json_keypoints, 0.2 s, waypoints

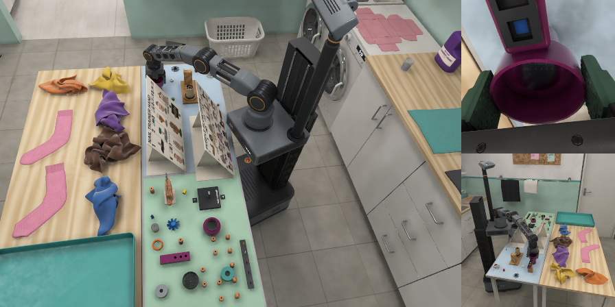R 394 -538 88, 0 -1 -100, -94 33 0, 78. Base. Camera 743 793 1347, -32 -46 -83, -88 48 7
{"arm": {"points": [394.1, -536.9, 208.2, 440.2, -554.2, 88.4, 347.8, -521.6, 88.1]}, "base": [0.0, 0.0, 0.000]}

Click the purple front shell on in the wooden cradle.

{"arm": {"points": [384.7, -537.4, 242.3, 426.8, -552.9, 122.4, 342.8, -523.1, 122.1]}, "base": [0.3, 0.0, -0.001]}
